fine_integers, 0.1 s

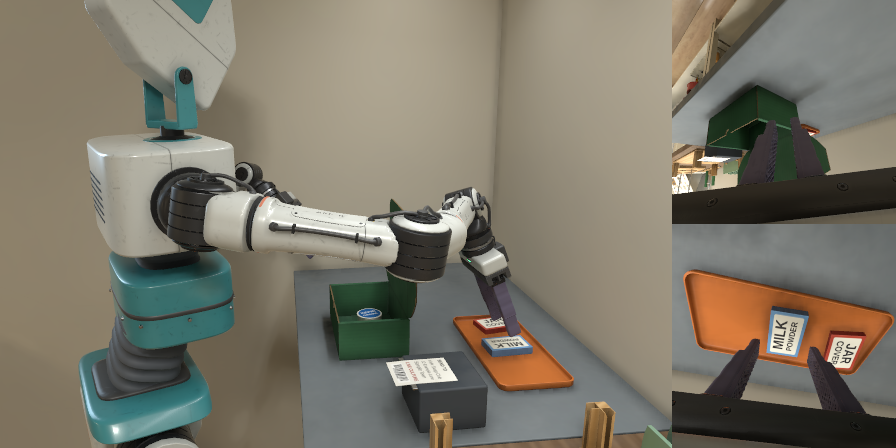R 628 -273 68, 35 -12 -93, 33 94 0, 67. L 415 151 138, 39 -63 -67, 86 52 0, 20. Base. Camera -153 -1029 542, 46 85 -25, 88 -48 -2
62848,-27268,6779,4686,27244,-913,6668,41513,15075,13806,11603,20582,-5133,1952,0,0,0

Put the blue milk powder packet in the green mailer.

63158,-27336,6079,4690,27246,-906,6668,41512,15070,13812,11599,20570,-5134,1952,0,2,4
